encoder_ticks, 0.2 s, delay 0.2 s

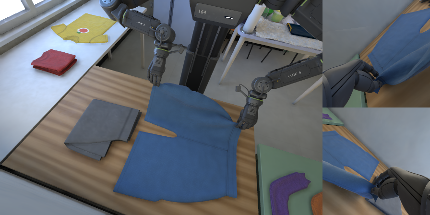R joints 49 57 -79 135 21 -81 80, 407 -160 205, 0 0 -100, 100 0 0, 0, tips 14 39 104, 17 53 105, 4 49 106, -11 44 102, -23 47 92. L joints 70 62 -120 118 7 -51 100, 417 252 96, 0 0 -100, -100 0 0, 1, tips 15 -36 104, 19 -52 105, 2 -48 105, -11 -45 103, -23 -45 92. Torso joints 849. Base. Camera 912 -20 712, -59 -13 -80, -31 95 7
2604,2693,1144,3586,2285,1130,2962,0,14,39,104,17,53,105,4,49,106,-11,44,102,-23,47,92,2839,2756,679,3386,2123,1466,3180,1,15,-36,104,19,-52,105,2,-48,105,-11,-45,103,-23,-45,92,849,0,0,2048

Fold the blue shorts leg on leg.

2676,2687,1128,3570,2345,1132,2957,0,18,72,81,16,34,97,4,37,100,-11,44,102,-23,47,92,2854,2756,682,3386,2145,1468,3165,0,18,-70,82,17,-32,96,4,-37,100,-11,-45,103,-23,-45,92,849,0,0,2048
